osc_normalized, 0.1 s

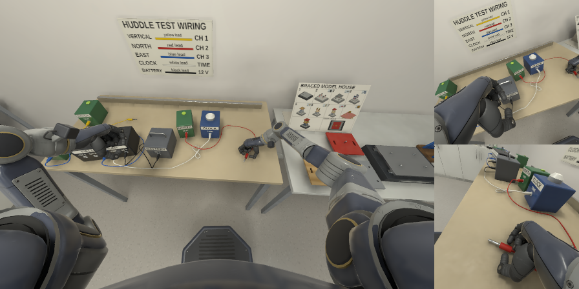R 524 -174 -4, -33 17 -93, 45 89 0, 12, tips 18 28 106, 17 67 107, 6 43 74, -10 40 66, -21 39 60. L 373 298 308, 0 -34 -94, -100 0 0, 9, tips 18 -30 106, 18 -64 108, 6 -43 74, -10 -40 66, -22 -39 60. Base. Camera 107 -1 699, 58 -1 -81, -2 -100 0

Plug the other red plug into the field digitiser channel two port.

[0.000, 0.000, 0.000, 0.000, 0.000, 0.000, 0.74, 0.000, 0.000, 0.000, 0.000, 0.000, 0.000, 0.000, 0.000, 0.000, 0.000, 0.000, 0.000, 0.000, 0.000, 0.000, 0.000, 0.000, 0.000, 0.000, 0.000, 0.000, 0.81, 0.000, 0.000, 0.000, 0.000, 0.000, 0.000, 0.000, 0.000, 0.000, 0.000, 0.000, 0.000, 0.000, 0.000, 0.000, 0.000, 0.000, 0.000]
